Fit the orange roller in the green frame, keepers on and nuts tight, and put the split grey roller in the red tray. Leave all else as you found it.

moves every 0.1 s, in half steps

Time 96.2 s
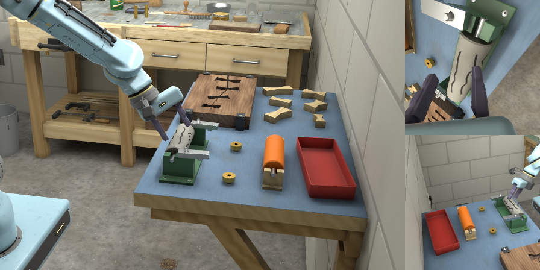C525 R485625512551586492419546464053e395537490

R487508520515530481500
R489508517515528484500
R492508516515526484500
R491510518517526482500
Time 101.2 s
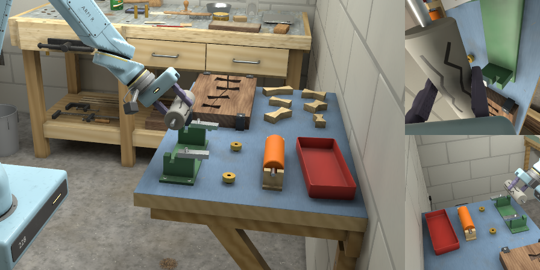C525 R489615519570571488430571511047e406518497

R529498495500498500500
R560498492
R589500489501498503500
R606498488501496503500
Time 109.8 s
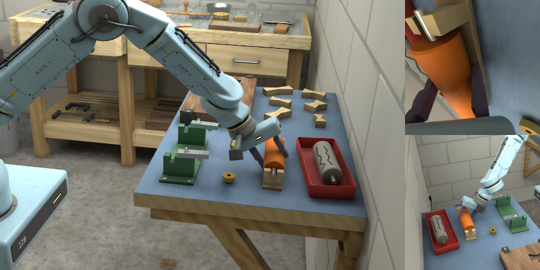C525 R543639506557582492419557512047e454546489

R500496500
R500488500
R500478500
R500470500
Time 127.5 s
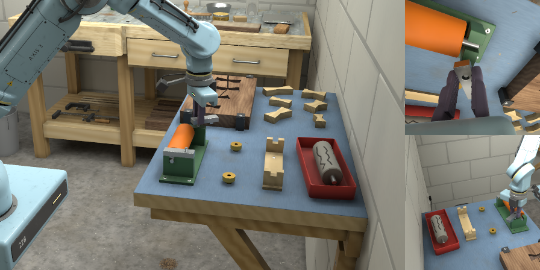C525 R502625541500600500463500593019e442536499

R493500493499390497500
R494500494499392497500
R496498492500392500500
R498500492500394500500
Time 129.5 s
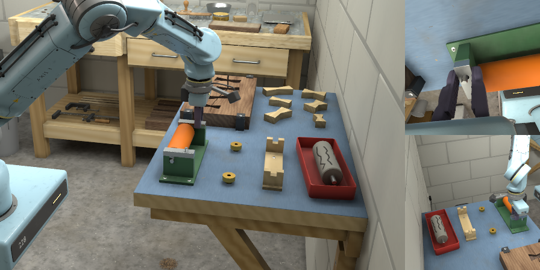C525 R503628536500600500484500401019e452544481

hold
hold
hold
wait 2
R501492496
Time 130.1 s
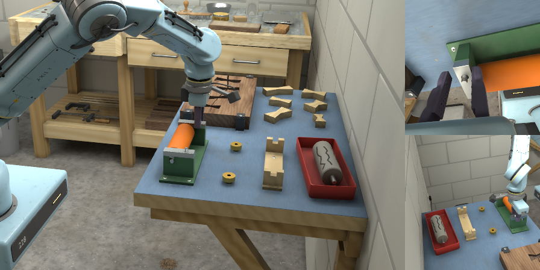C525 R503628536500600500484500401031e452544481

R498480492
R499464494
R504458498500502500503
R528472494500514500500
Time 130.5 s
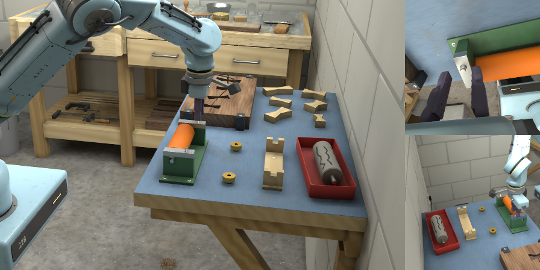C525 R503621535501600500483500401032e449542481

R558494488502528501505
R581512486502538501500
R586526485500542500500
R571544487500536500500
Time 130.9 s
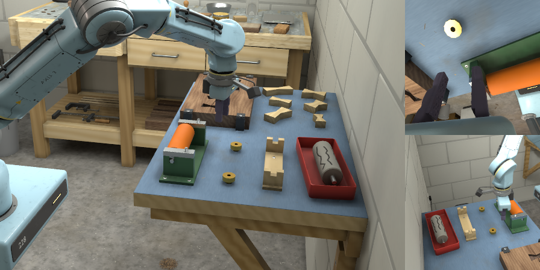C525 R518623532500600500458501409037e456549484

R547556490500524500500
R525546495498512499500
R511528498498504499500
hold
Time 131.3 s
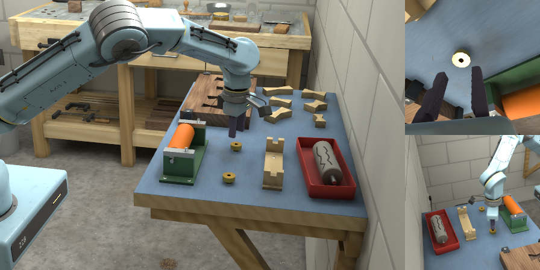C525 R525632531500600500448500415037e462556485

hold
R500500500
hold
R500502500
R500512500500502500500
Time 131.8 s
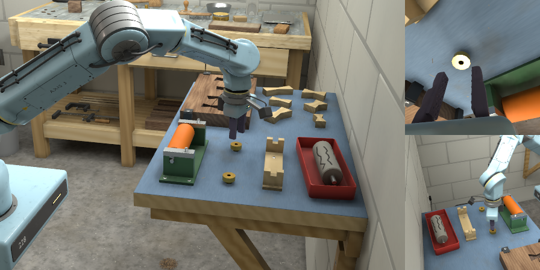C525 R525633530500600500448500415037e462556485

R500526500
R502536501
R500538500e514522493
R500530500e511518490
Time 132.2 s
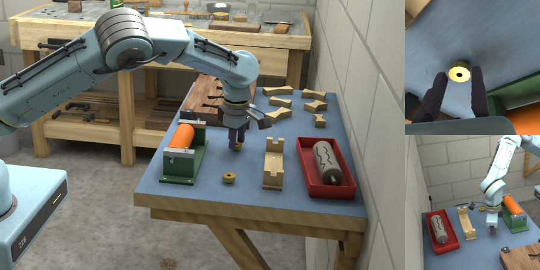C525 R525641530500600500447500415037e464560485

R500518500502500501495e507510497
R502508504
R506502506
hold
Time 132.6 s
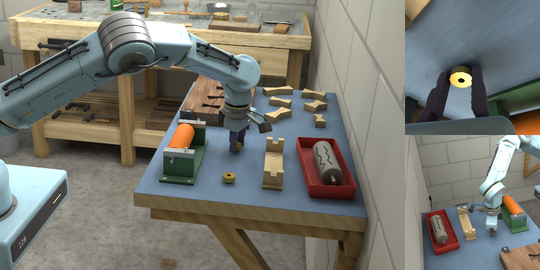C525 R526642531500600500447500415032e465562485

hold
hold
R500500500500500500468
hold
hold
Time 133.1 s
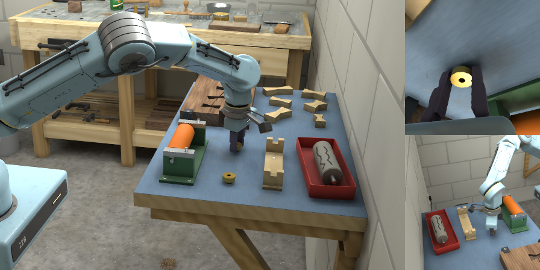C525 R526642531500600500447500415028e465562485

hold
hold
hold
hold
hold
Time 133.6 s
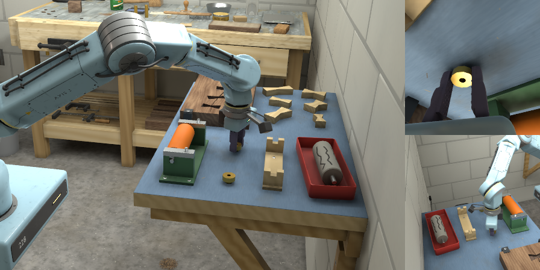C525 R526642531500600500447500415027e465562485

R499484502
R494466501
R484438502
R473420504
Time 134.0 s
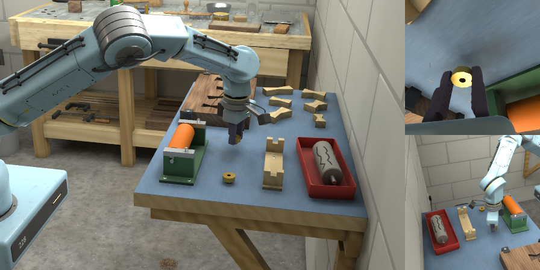C525 R524635532500600500447500415027e463557485

R457416508
R440422511
R425442513
R416464514
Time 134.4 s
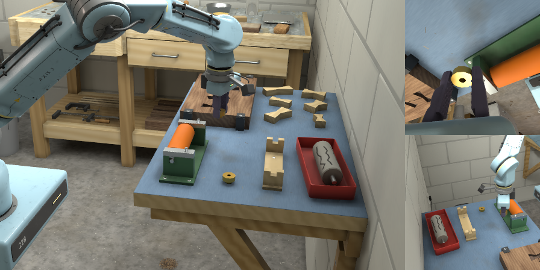C525 R512619534500600501447501415027e452544484

R430482512
R454492508
R478502505
R493506500500500500500
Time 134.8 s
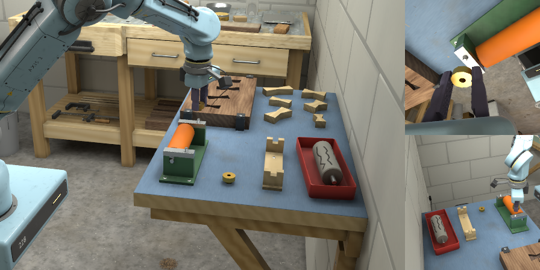C525 R501616536500600501447500415027e445538483

hold
hold
hold
R503508499
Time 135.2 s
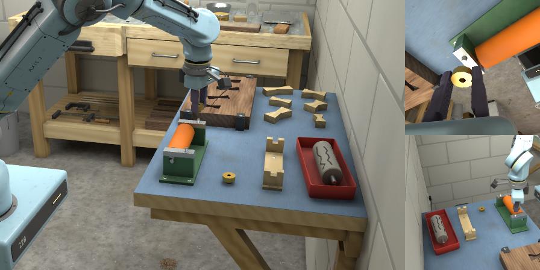C525 R501617536500600501447500415027e445538483

R506518499
R504522498e513512494
R501520498
R501514498498504499500
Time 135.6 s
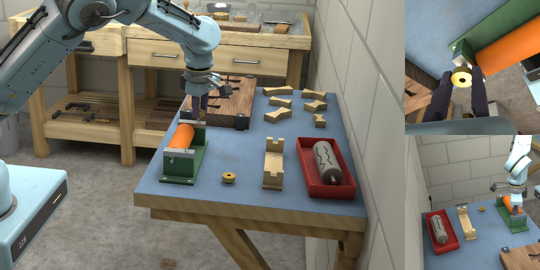C525 R502622535500600500447500415027e447540482

R499510502498510499500
R496508502500524500500
R496508502500542500500
R494510506500568500500
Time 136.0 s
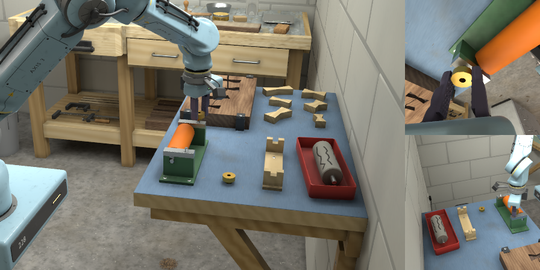C525 R501622536501600500432501426027e447539484

R493510507499592502500
R493510510499602502500
R495510511499604502500
R498510513499606502500
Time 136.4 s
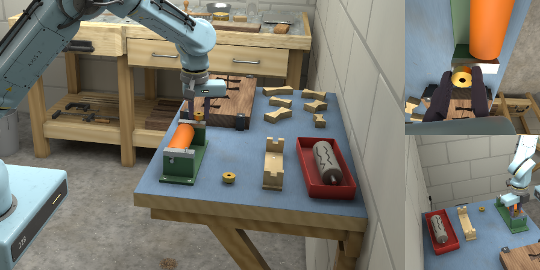C525 R500623538501600500401501490027e444537490

R502504511499610502500
R505502511499610502500
R506502509499608502500
R509502508501612503500e498502525
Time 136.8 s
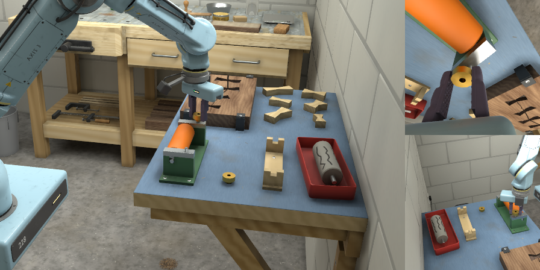C525 R500623541501600500433501574027e441535497

R510502507501608503500
R511502505501610503500
R512502503501608503500
R514504500501608503500
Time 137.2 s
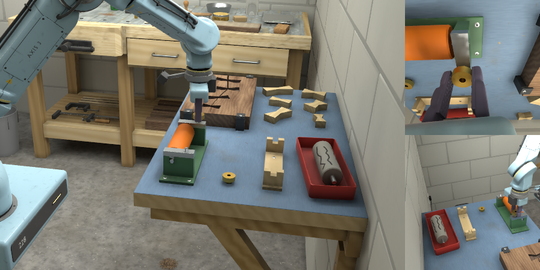C525 R502623542501600500497500600027e440536503

R514504497501610503500
R513504494501608503500
R512504493502610501500
R511504490502608501500
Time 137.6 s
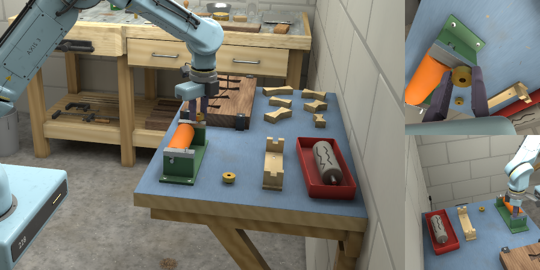C525 R505623541501600500579500561027e439536509

R509504489502606501500
R508504488502608501500
R505504489501610503500
R502504487501608503500
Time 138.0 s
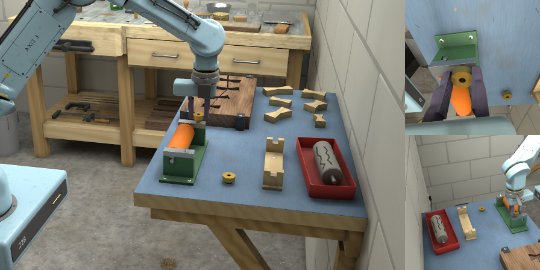C525 R506623539500600500600500494027e437537515

R500504488502608501500e491500518
R498504489499608502500e491500518
R497504491499606502500e487500523
R497504493502572501500
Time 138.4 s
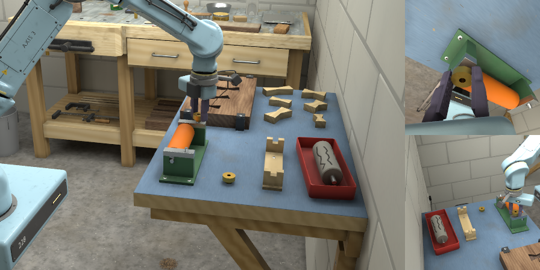C525 R505623536500600500558500419027e434536519

R501504498502530501500
hold
hold
R502504501500498500511
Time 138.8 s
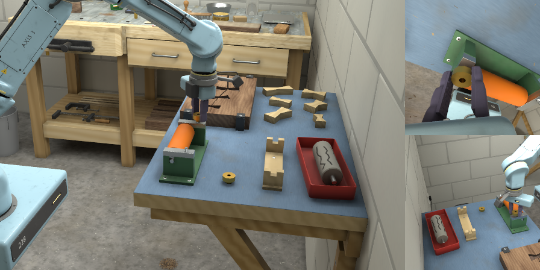C525 R505623536500600500553500415027e433536520

hold
R502504501
hold
R501500498500494500500
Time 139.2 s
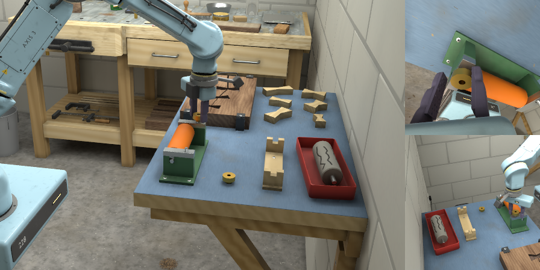C525 R505624536500600500554500416038e434536520

R505498496500480500500
R507496497500458500500
R508498503500424500500
R508500510501402498500
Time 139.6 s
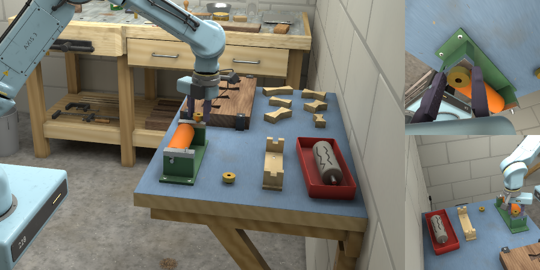C525 R507624536500600500584500446038e435536517

R507500514501394498500
R503498517500390500500
R501500517500392500500
R496500517500394500500
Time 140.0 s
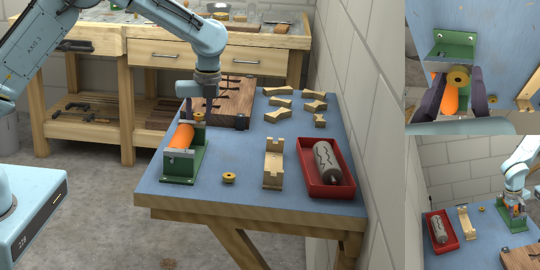C525 R507623539500600500597500526038e438537513

R493500514500390500500
R491500513501394498500
R488500511501390498500
R485500509500394500500
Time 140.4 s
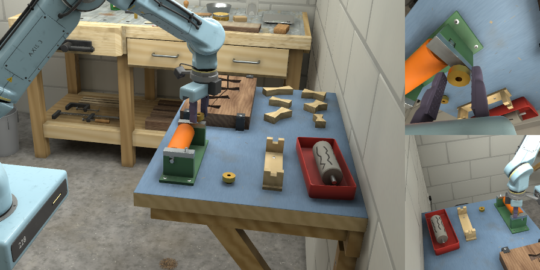C525 R505623542500600500546500589038e440537508

R484500506500394500500
R484500502501392498500
R484500499501392498500
R483500496500392500500e506498466
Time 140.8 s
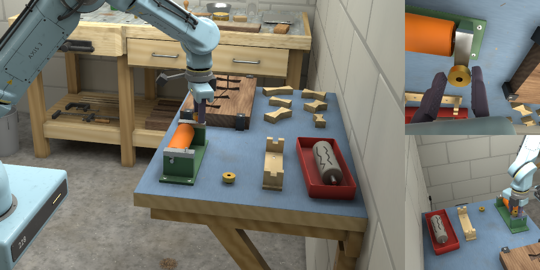C525 R502624543500600500467500594038e441536502

R486500493500392500500
R489500488501394498500
R489500488501392498500
R491498485501392498500
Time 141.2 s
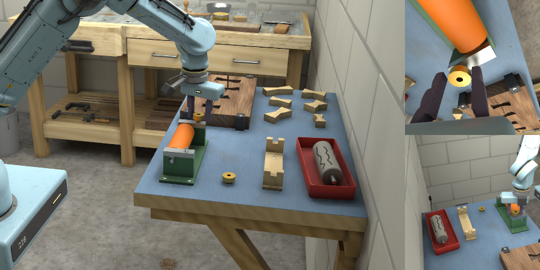C525 R499623540500600500408500540038e442536495

R495500482500394500500
R499500483500392500500
R504500483501392498500
R505500484501398498500
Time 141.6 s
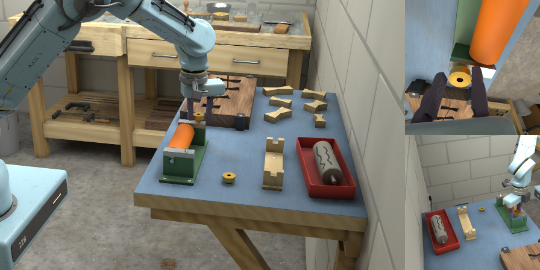C525 R499623537500600500408500461038e444537488

R507500486500398500500
R510500488500396500500e523522465
R513500492500400500500e527526463
R514500493500406500494
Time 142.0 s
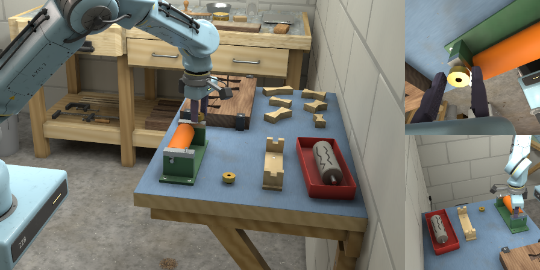C525 R501623534500600500461500408038e448541480

R510500499500438500500
R504502505500478500464
R500500507
hold
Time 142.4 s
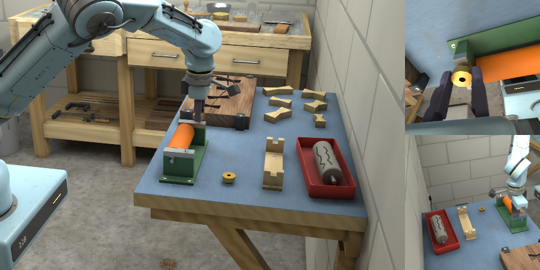C525 R503623535500600500479500402027e450543479

hold
hold
hold
R494500501500544500500
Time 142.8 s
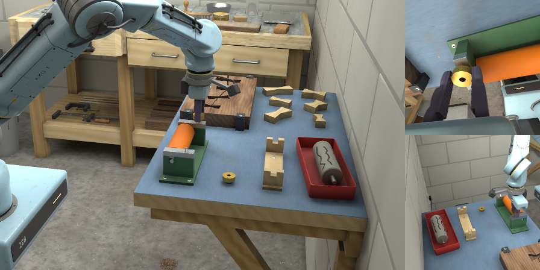C525 R503623535500600500479500402027e450543479

R489502502500586500500
R489502505500600500500
R490502508502602501500
R493502510502604501500
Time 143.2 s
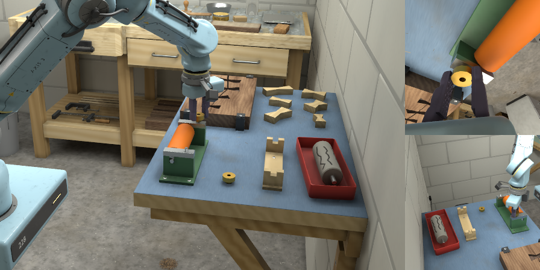C525 R500623537500600500415500448027e447539484

R495502511499604502500
R498502513499604502500e491494525
R500502514501606503500
R504502512501606503500
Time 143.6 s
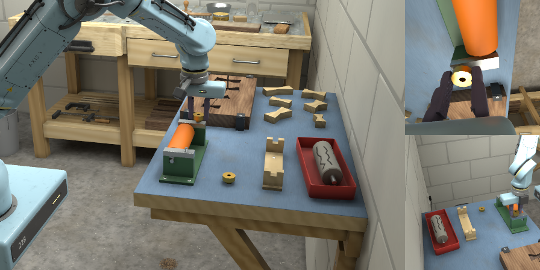C525 R500623539501600500403501524027e444537490

R507502512499604502500
R510502511501606503500
R512502510501610503500
R514502507501610503500
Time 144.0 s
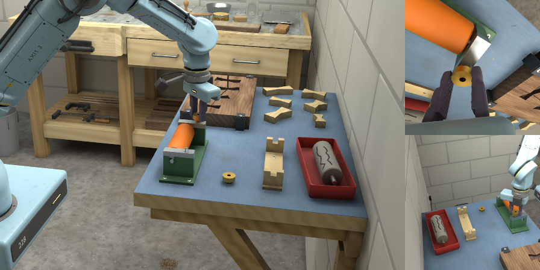C525 R501623541500600500452500588027e442536497

R516502505502612501500
R518502502500610500500
R518502498499612502500
R518502495502612501500
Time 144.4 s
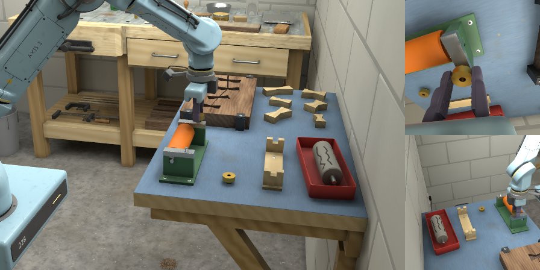C525 R504623542500600500533500594027e440536504

R517504492502612501500
R514504490499612502500e498504518
R512504486499612502500
R510504485500612500500
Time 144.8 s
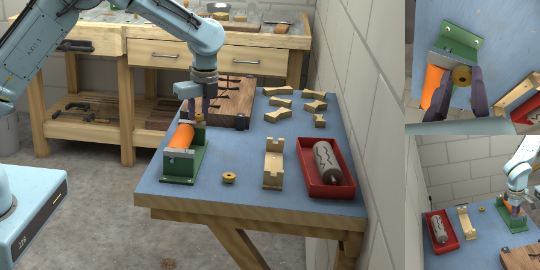C525 R506623540500600500592500538027e439536509

R505504484499614502500
R504504483501612503500
R498504484501610503500
R495504485499612502500
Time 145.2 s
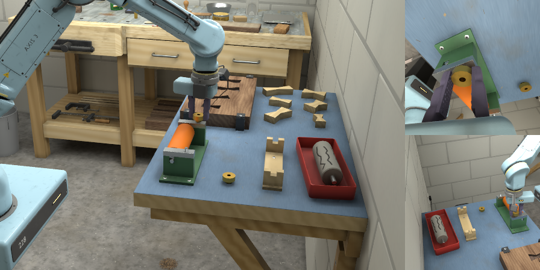C525 R506623537501600500589499455027e436536514

R494504487499610502500
R493504488501594503500
R494504494501552503500
hold
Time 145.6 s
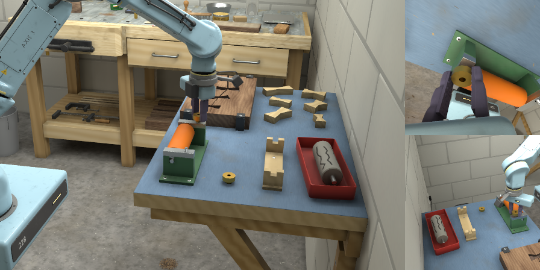C525 R505623536501600500554499416027e433536519

hold
R499504497501500503511
hold
hold
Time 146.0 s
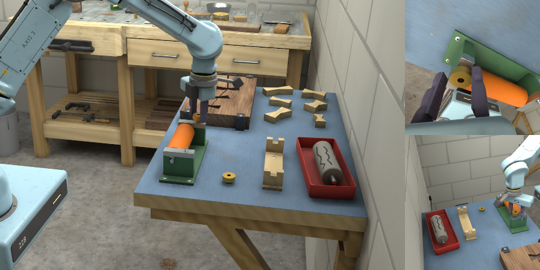C525 R505624535500600500553500415038e434536519

hold
R502500501500498500500
R503500499500486500500
R507500497500470500500
R510498499500442500500
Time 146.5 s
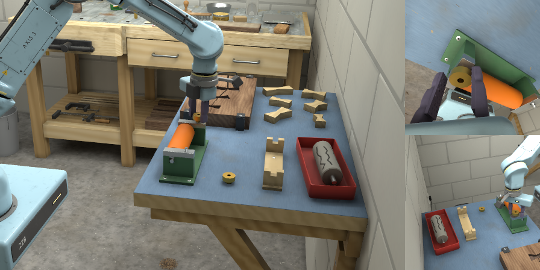C525 R505624535500600500560500420038e435536518

R512500508501410498500
R508500513501394498500
R506500516499392497500
R502500518498392499500e516504475
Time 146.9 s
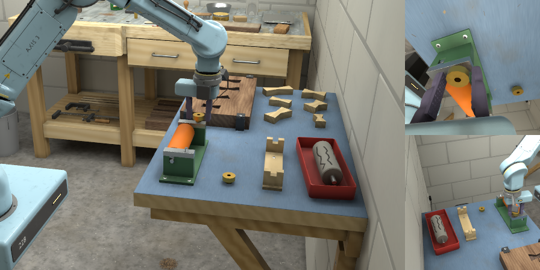C525 R508624538501600500599500485038e438537513

R498500518500392500500
R496500514500390500500
R491500513500390500500
R488500514500394500500
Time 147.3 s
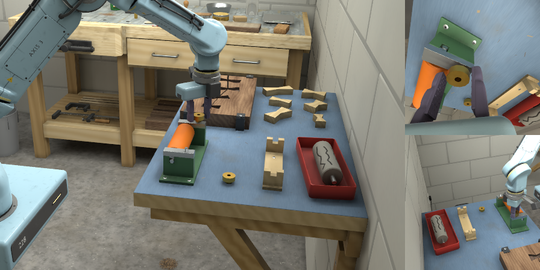C525 R507624541500600500578500563038e441537508

R486500510501394498500
R486500507501394498500
R483500503500392500500
R483500501500392500500
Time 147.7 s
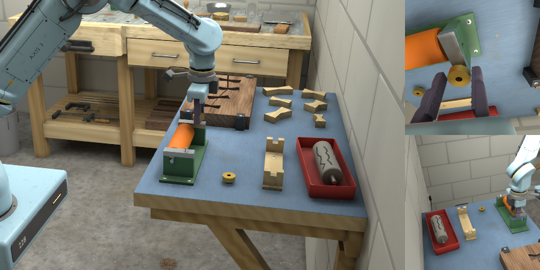C525 R504624543500600500508500600038e442537503

R483500496500392500500
R486500493501392498500
R487500491501394498500
R487498487500390500500
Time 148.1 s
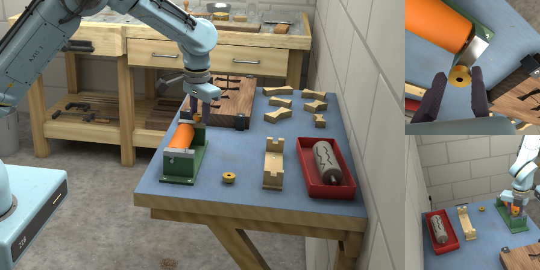C525 R500624542500600500432500574038e442536497

R490498486500390500500e509502461
R495500485501396498500
R497502483501396498500
R500500486500398500500
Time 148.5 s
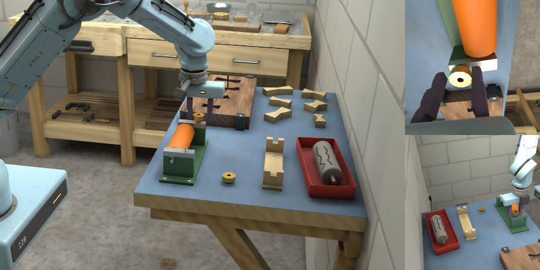C525 R499624539500600500401500511038e444537489

R504500483500398500500
R508500484501398498500
R509500487500398500500e519518464
R509500489500402500500e523524465
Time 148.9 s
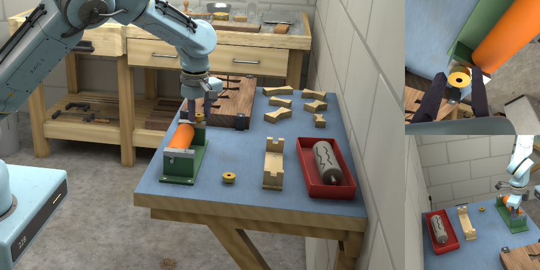C525 R500624535500600500428500431038e447540482

R514500490500404500500e523524469
R513500494501414498494
R509500504500450500500
R503500507500484500464
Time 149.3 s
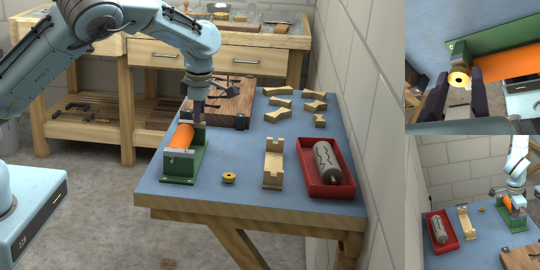C525 R502624534500600500476500403033e451544478

hold
hold
hold
hold
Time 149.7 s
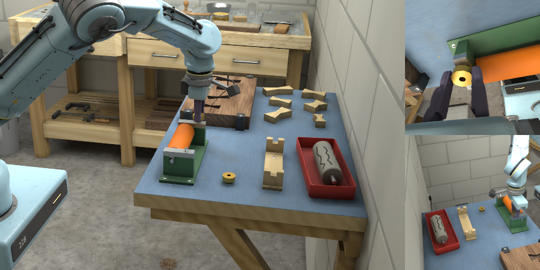C525 R503624535501600500479500402027e451544478

hold
R496502499499544502500
R491502503499586502500
R489502505500602500500
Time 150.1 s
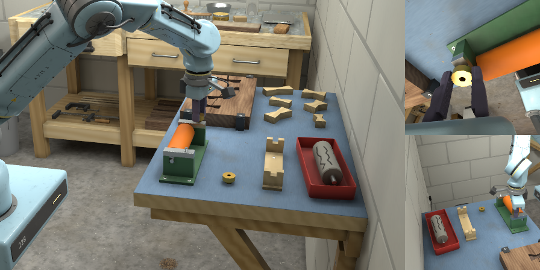C525 R502624536500600500449500414027e450542480

R491502506499602502500
R493502510499604502500
R495502511499604502500
R498502513501606503500e491492525
